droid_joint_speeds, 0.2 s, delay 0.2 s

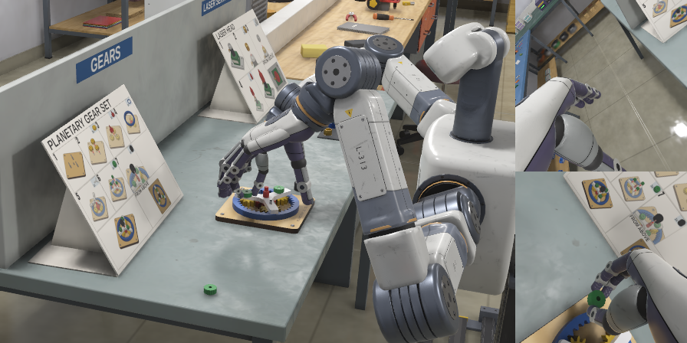R joints 117 48 -112 120 -102 52 -132, 512 -113 83, 0 1 -100, 86 51 0, 17, tips 15 30 124, 23 63 125, 6 62 125, -10 41 57, -22 41 52. L joints 153 87 -88 108 100 -116 23, 322 458 339, 0 0 -100, -100 0 0, 96, tips 15 12 123, 21 -106 124, 4 -106 125, -13 -107 122, -28 -104 102. Torso joints 575. Camera 42 1581 828, 24 -90 -37, -96 -27 5

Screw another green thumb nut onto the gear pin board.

[-0.13, 0.30, 0.06, -0.22, 0.44, -0.02, -1.03, 0.98, 0.000, 0.000, 0.000, 0.000, 0.000, 0.000, 0.000, 0.000, 0.000, 0.000, 0.000, 0.000, 0.000, 0.000, 0.000, 0.00, 0.01, 0.00, 0.00, 0.00, 0.00, -0.01, 0.00, 0.000, 0.000, 0.000, 0.000, 0.000, 0.000, 0.000, 0.000, 0.000, 0.000, 0.000, 0.000, 0.000, 0.000, 0.000, 0.000]
